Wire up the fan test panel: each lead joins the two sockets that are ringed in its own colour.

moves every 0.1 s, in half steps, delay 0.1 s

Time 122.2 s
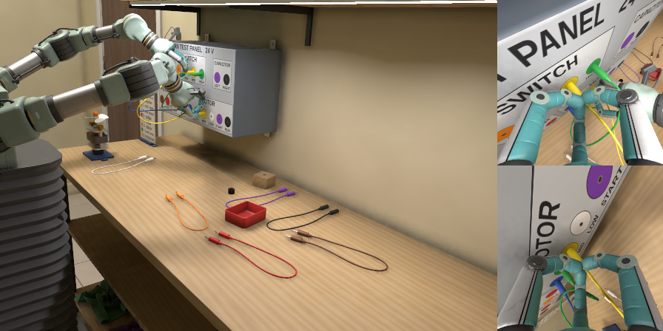C519 R460583626543572554434566465001t500496628i509506632m491506632e434542524 L448547641578562498528463411001t500511633i502498629m491493634e336530646

hold
hold
R511500504 L504504509t500490494i493504494m512508490
R506500499t500499500i491494493m510494493 L500504504t500496498i497502498m505503497
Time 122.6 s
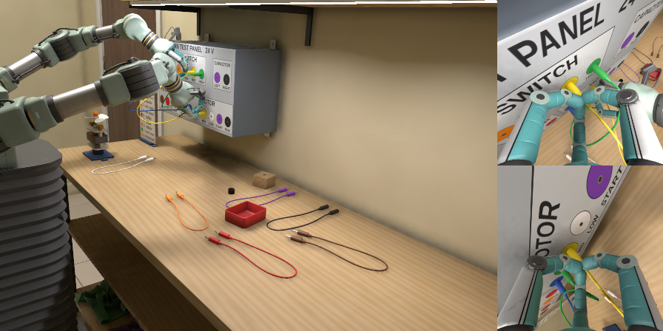C519 R460583626543572554434566465001t500496628i509506632m491506632e434542524 L448547641578562498528463411001t500511633i502498629m491493634e336530646

R504500498t500492503i500499498m500499498 L497504504t500501500i501500500m499500500
R503500496t500486504i507504500m493504500 Lt500502500i502499500m498499500
Rt500485505i509505501m491505501 Lt500503500i503498500m497498500
R498498496m491505501 L497502499t500503500i504497500m496498500
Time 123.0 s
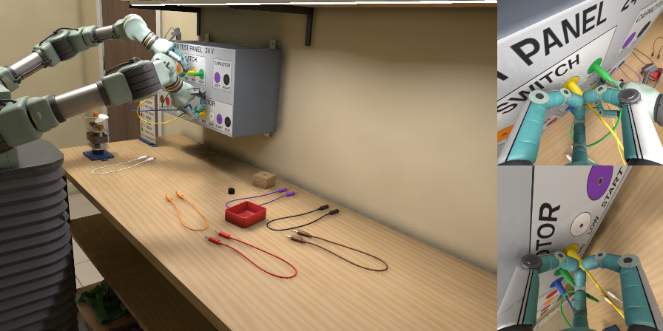C519 R461583626544571554434567466012t500486631i512507631m488507631e434541523 L448548641578562499528463412004t500514633i503498629m489493634e334530647

R494490492i504502501m495503501 L490496498t500508499i514491503m493497499
R490486489i501500500m499500500 L482492495t500509499i516490504
R479484479t500496501 L471488487t500504499i513492504
R464486469t500498500e500482478 L457488477t500499500i508495503m499500500
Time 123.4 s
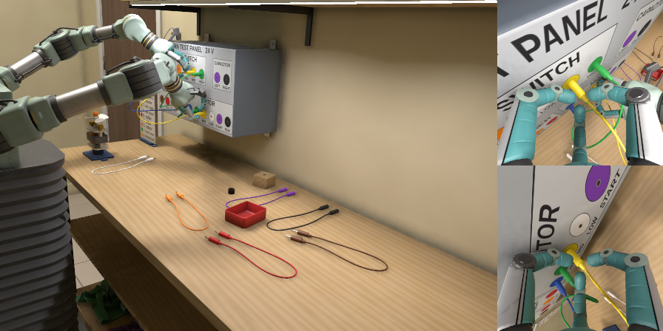C519 R460582625544571554434567466025t500479633i518510633m482510632e434541522 L447548641578562499528463412024t500522632i515491631m483490633e333529648

R446484453t500501500e500474464 L437486462i503499502
R428482440 L418484447i499501501
R413482427 L400482438i497502500
R402482419 L390482432
